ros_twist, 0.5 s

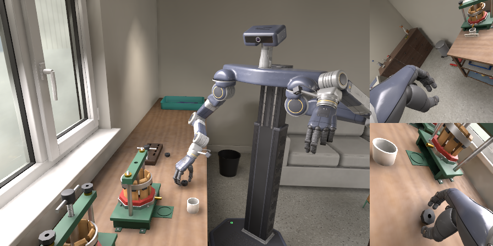R 396 -204 25, 0 0 -100, 98 -21 0, 50, tips 15 14 124, 24 79 125, 6 79 126, -10 40 66, -21 39 59. L 396 381 404, 0 0 -100, -98 -17 0, 16, tips 15 -31 125, 24 -63 125, 6 -63 125, -10 -41 66, -21 -39 60. Base. Camera 1238 610 735, -68 -66 -31, -70 72 1

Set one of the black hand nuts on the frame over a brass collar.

right_twist: {linear: {x: 0.000, y: -0.001, z: -0.008}, angular: {x: 0.00, y: 0.00, z: 0.00}}
right_gripper: {position: 0.041}
right_thumb: {thumb_x: 0.000, thumb_y: 0.010, thumb_z: 0.000}
right_index: {index_x: 0.000, index_y: -0.010, index_z: 0.000}
right_middle: {middle_x: 0.000, middle_y: -0.010, middle_z: 0.000}
right_ring: {ring_x: 0.000, ring_y: 0.000, ring_z: 0.000}
right_little: {little_x: 0.000, little_y: 0.000, little_z: 0.000}
left_twist: {linear: {x: 0.000, y: 0.000, z: 0.000}, angular: {x: 0.00, y: 0.00, z: 0.00}}
left_gripper: {position: 0.017}
left_thumb: {thumb_x: 0.000, thumb_y: 0.000, thumb_z: 0.000}
left_index: {index_x: 0.000, index_y: 0.000, index_z: 0.000}
left_middle: {middle_x: 0.000, middle_y: 0.000, middle_z: 0.000}
left_ring: {ring_x: 0.000, ring_y: 0.000, ring_z: 0.000}
left_little: {little_x: 0.000, little_y: 0.000, little_z: 0.000}
cmd_vel: {linear: {x: 0.000, y: 0.000}, angular: {z: 0.000}}
